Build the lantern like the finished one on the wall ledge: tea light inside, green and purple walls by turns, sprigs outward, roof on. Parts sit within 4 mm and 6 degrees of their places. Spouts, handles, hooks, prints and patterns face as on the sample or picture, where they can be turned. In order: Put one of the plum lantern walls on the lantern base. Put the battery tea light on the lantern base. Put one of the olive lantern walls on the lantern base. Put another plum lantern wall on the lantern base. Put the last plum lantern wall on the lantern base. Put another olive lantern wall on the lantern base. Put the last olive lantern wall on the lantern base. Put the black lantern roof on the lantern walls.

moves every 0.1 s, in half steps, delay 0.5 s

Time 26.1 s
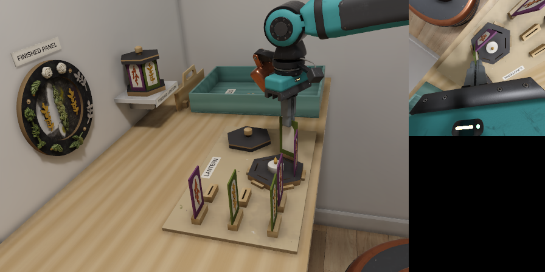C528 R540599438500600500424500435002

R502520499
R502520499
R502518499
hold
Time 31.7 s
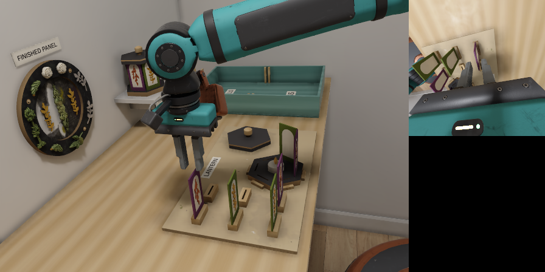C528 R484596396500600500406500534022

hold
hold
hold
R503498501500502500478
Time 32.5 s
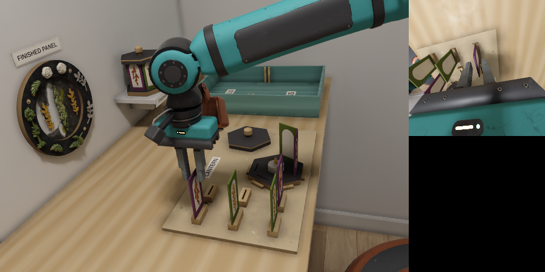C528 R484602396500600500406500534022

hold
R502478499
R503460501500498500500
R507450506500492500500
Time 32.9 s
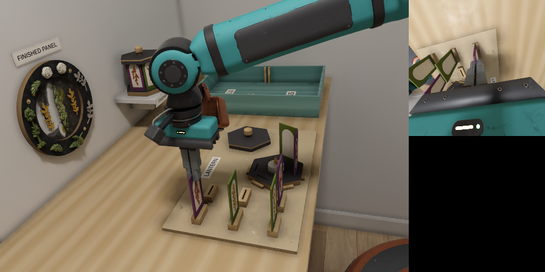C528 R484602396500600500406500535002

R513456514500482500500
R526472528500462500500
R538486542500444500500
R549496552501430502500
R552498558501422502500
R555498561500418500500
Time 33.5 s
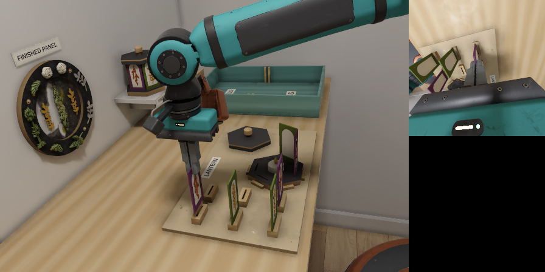C528 R485597396500600500406500533002

R556498563500416500500
R556498563500418500500
R556496563501418502500
R556498563502416499500
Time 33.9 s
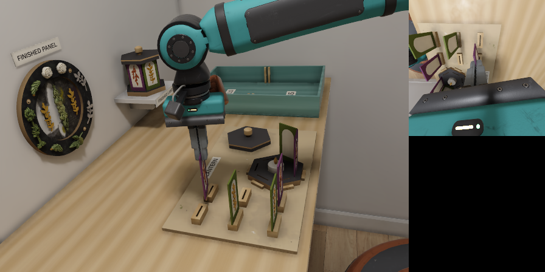C528 R491594404500600500400500498002

R556498563502416499500
R556498563502416499500
R555498561500416500500
R555498561500416500500
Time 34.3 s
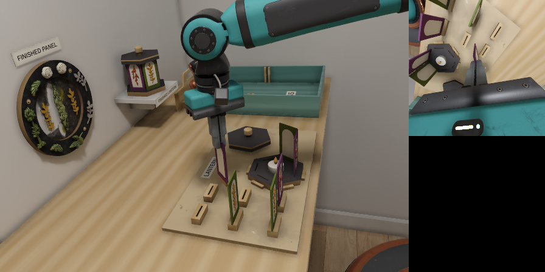C528 R501594415500600499414499450002

R555498561500418500500
R557500560500420500500
R557502556501426502500
R556508543503446501500
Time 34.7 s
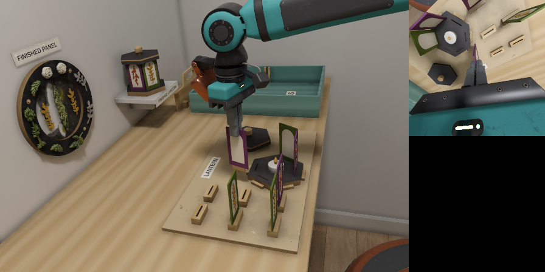C528 R511594426500600500450500414002

R552514527502468499500
R537518514502486499500
R520516506
R509512500500498500500
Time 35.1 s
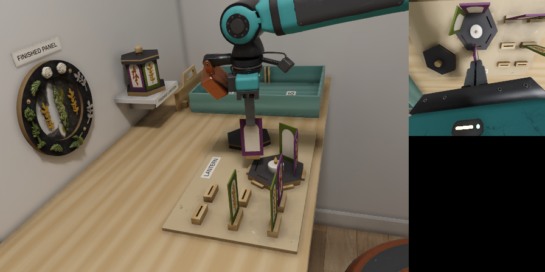C528 R519594436500600499492499400002

hold
R502502499
hold
R502498499
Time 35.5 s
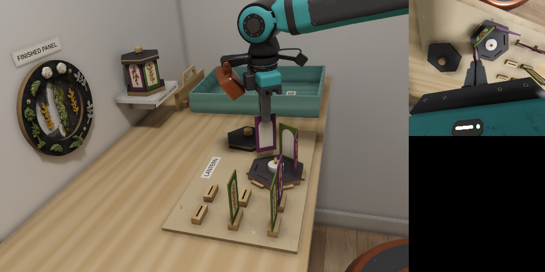C528 R528597442500600500517500401002

hold
hold
R501500497
R502502495
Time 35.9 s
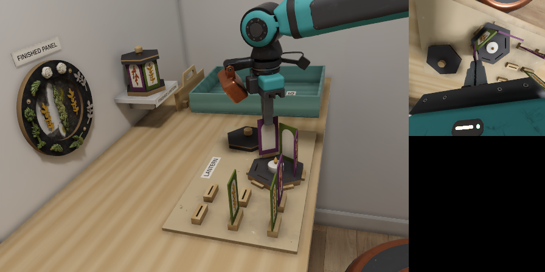C528 R529599442500600500518500402002

R502504495
R501504497
R502508499
R502512499
R502516499
R502518499
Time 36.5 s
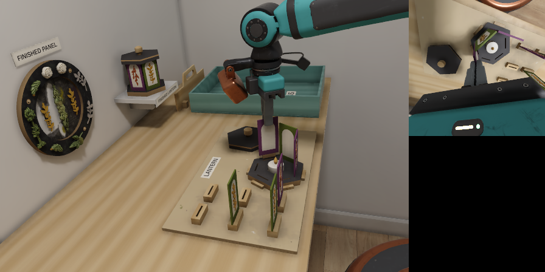C528 R529599442500600500518500402002

R502520499
R502518499
R502512499
hold
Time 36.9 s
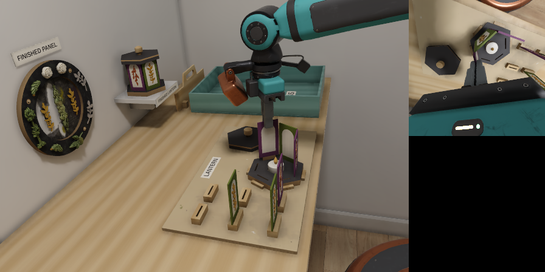C528 R529601441500600500518500402002

hold
R502506499
R502502499
R502498499
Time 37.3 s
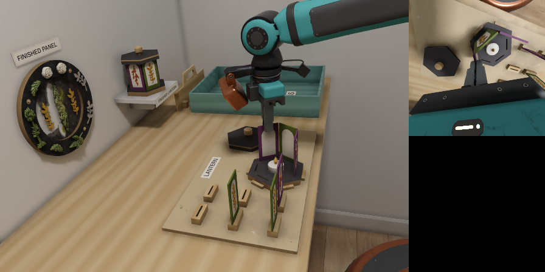C528 R529603441500600500518500402002

R502494499
hold
R502494499
R502494499
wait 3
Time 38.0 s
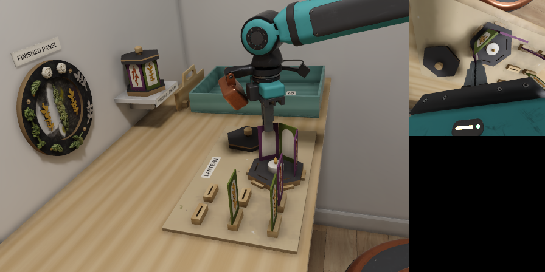C528 R529603441500600500518500402002

R502500499
R502502499
R502504499
R502502499500500500520
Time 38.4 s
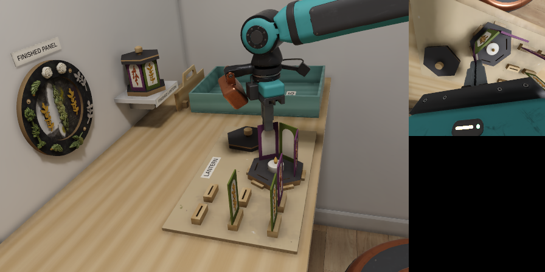C528 R529602441500600500518500402002

hold
hold
hold
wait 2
R502482499
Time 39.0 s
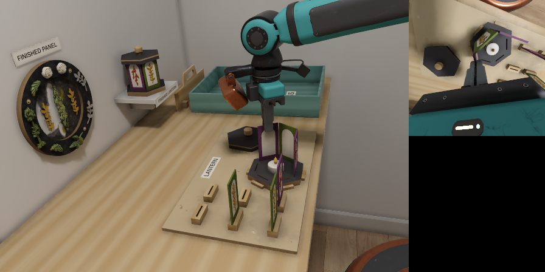C528 R529603441500600500518500402012

R502466499
R502450490500494500500
R502448479500486500500
R502460455500468500500
R501478434500452500500
R501492414500438500500
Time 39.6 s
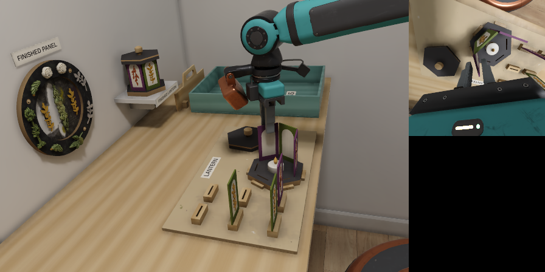C528 R529602442500600500518500402022

R501496403500432500500
R501496399498428501500
R501496399498428501500
R501496399498428501500
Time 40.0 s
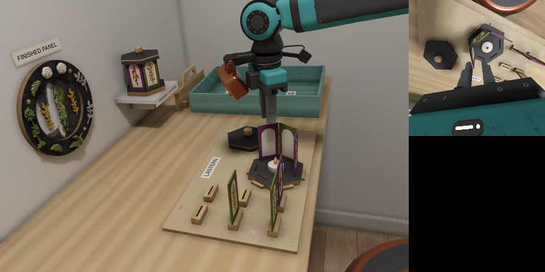C528 R529594435500600500534500406022

R501498403498430501500
R500500417498440501500
R501504434498452501500
R501508458498470501500
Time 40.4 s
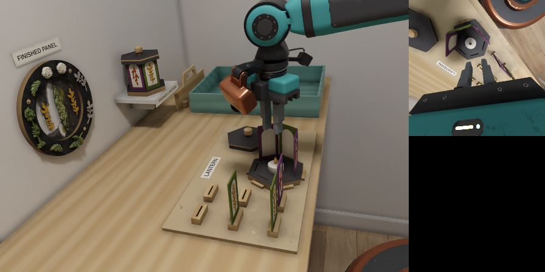C528 R528593420500600501566500425022

R501512478
R501510493
R501508497500498500500
hold
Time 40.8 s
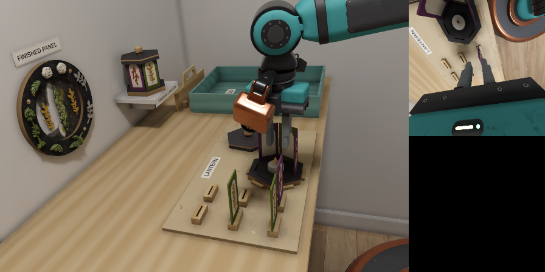C528 R528593403500600501592500460022

hold
R503498501
hold
hold
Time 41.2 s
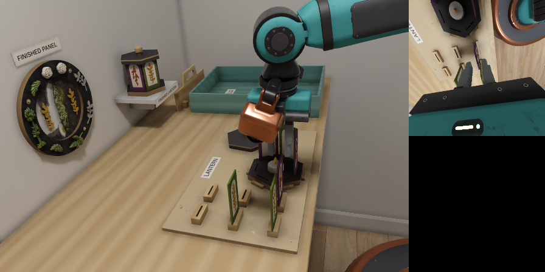C528 R528595400500600500594500466022

R503510501
R503520501
R503528501
R502528499
R502522499
R502514499
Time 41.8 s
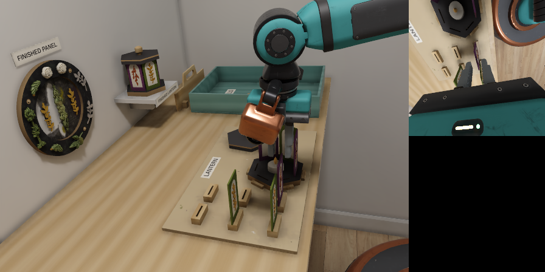C528 R528596400500600500594500467022

R503506501
hold
hold
R500498500500500500478
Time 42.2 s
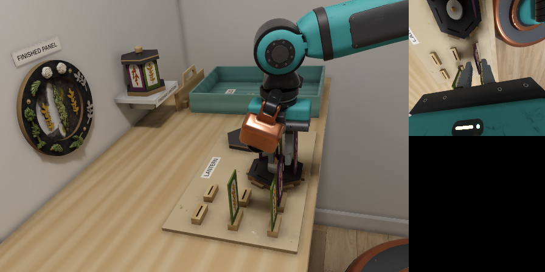C528 R528601400500600500594500467022

hold
hold
hold
hold
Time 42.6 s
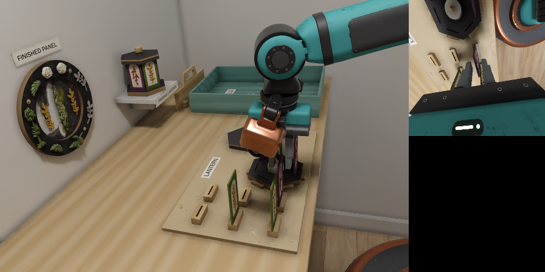C528 R528602400500600500594500467022

hold
R502478499
R503460501500502500500
R502450504500510500500
R500458509500524500500
R497472517500548500500
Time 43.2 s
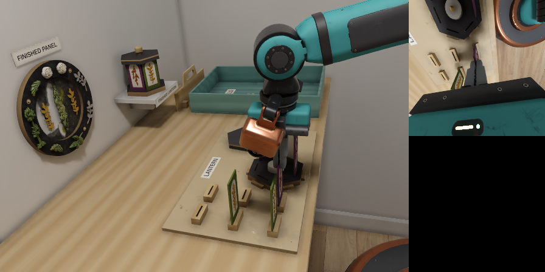C528 R528602400500600500594500467002

R493486525500572500500
R490496533500590500500
R489498535500600500500
R490498537500604500500
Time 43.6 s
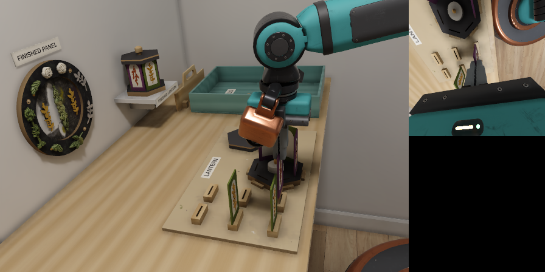C528 R528595401500600500592500461002

R490498537500604500500
R490498537503604501500
R488498538503604501500
R490498537502606499500
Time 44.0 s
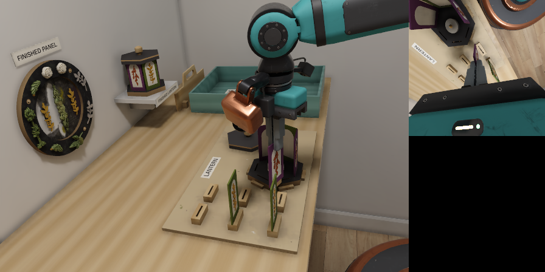C528 R527594405500600500568500427002

R490498537500606500500
R490498537500602500500
R491500535500596500500
R492508527502576499500
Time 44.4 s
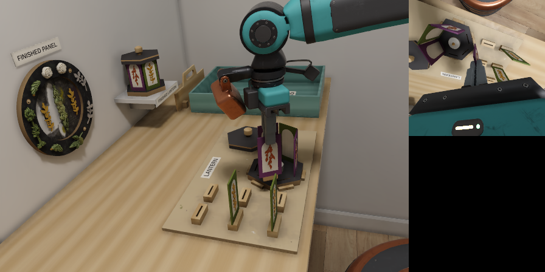C528 R524594412500600500503500400002

R496516519502556499500
R498520510502530499500
R500518504500514500500
R501514502
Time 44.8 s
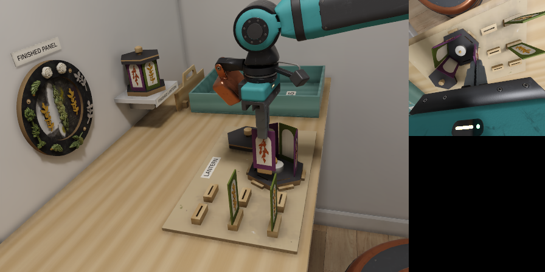C528 R522594419500600499443499418002

hold
R502502499
hold
hold
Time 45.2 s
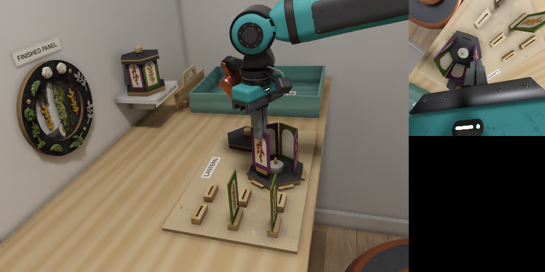C528 R521597422500600500424500435002

R504500500
R505504502
R504506500
R504508500
R502510499
R502512499
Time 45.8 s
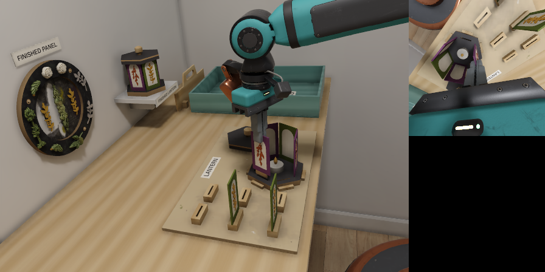C528 R521599422500600500424500435002

R502514499
R502518499
R502520499
R502520499
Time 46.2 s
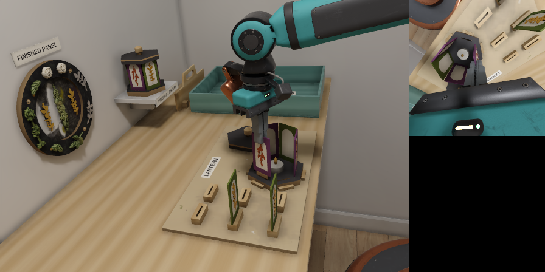C528 R522600422500600500424500435002

hold
hold
R502506499
R502502499
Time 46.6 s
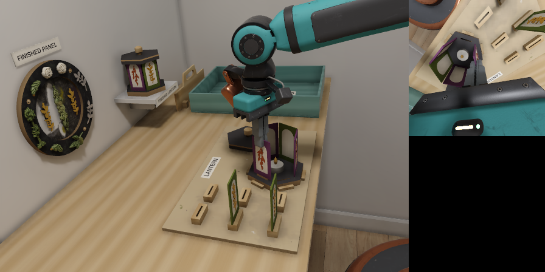C528 R522602422500600500424500435002

R502498499
R503494501
hold
hold
R502494499
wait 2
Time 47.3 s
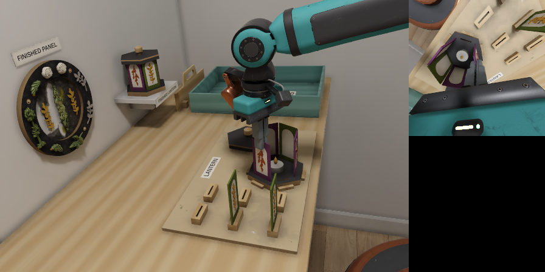C528 R522603422500600500424500435002

hold
R502500499
R502502499
R502504499
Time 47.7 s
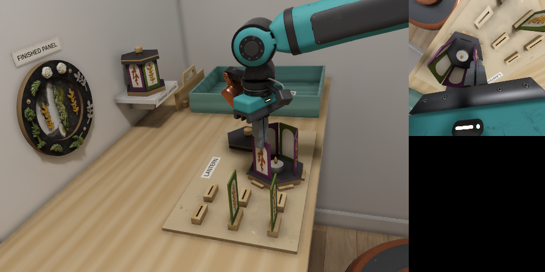C528 R522602422500600500424500435002

R502502499500500500520
hold
hold
hold
hold
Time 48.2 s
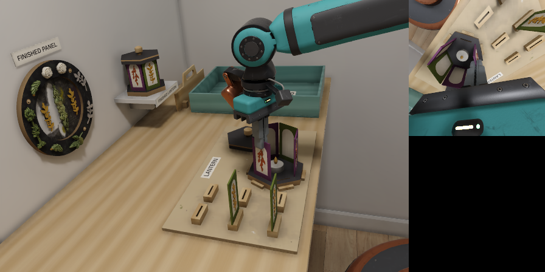C528 R522603422500600500424500435002

hold
R502484499
R502468499
R503452497501494502500
R502448490501486502500
R503460477500466500500
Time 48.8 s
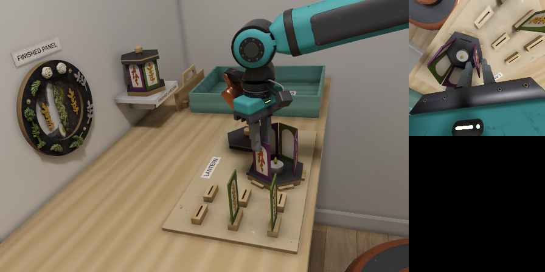C528 R522603422500600500424500435022

R502476464500446500500
R502490451500426500500
R504494444500416500500
R504496439500410500500
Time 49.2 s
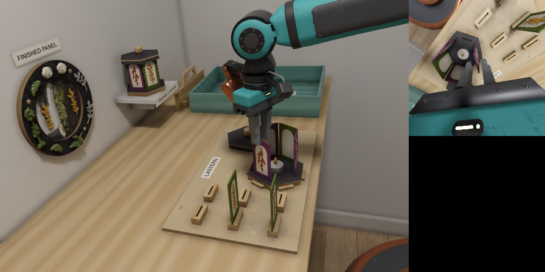C528 R522598422500600500425500434022

R502498440498410501500
R502498440498408501500
R502498440498408501500
R501496438500408500500
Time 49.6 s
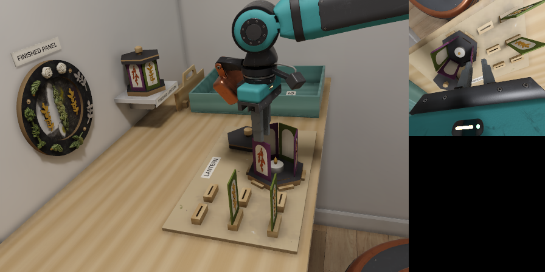C528 R522594414500600501458500409022

R501496438500410500500
R502496440500410500500
R503496442497410499500
R503496442497410499500
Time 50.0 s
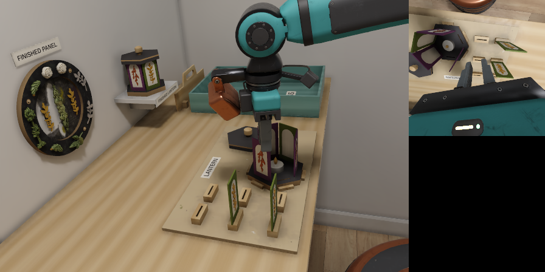C528 R522594403500600500513500401022

R502498445497416499500
R503502453498430501500
R502506464500448500500
R502508479500468500500
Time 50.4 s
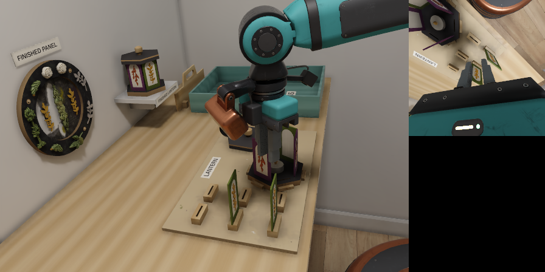C528 R522593394500600501558501419022

R501510488500484500500
R503510497498494501500
hold
R503502501
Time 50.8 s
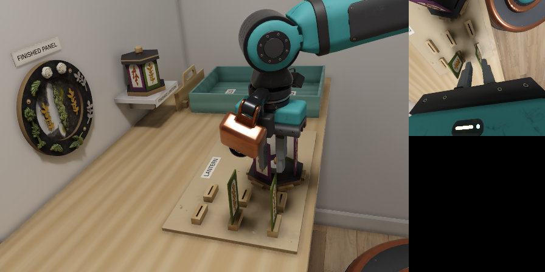C528 R522594384500600500590500456022

hold
hold
R502510499
R503520501
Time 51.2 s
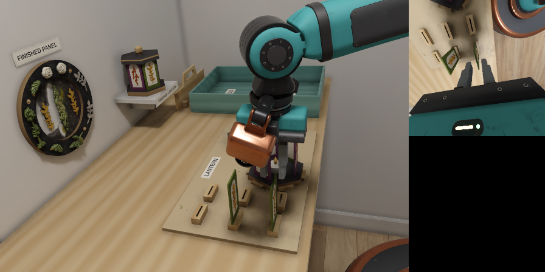C528 R522596382500600500594500466022

R503530501
R501528502
R502522499
R502514499
hold
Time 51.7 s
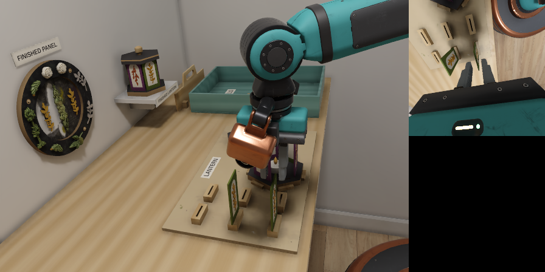C528 R522597382500600500594500466022

hold
hold
R501498502500500500478
hold
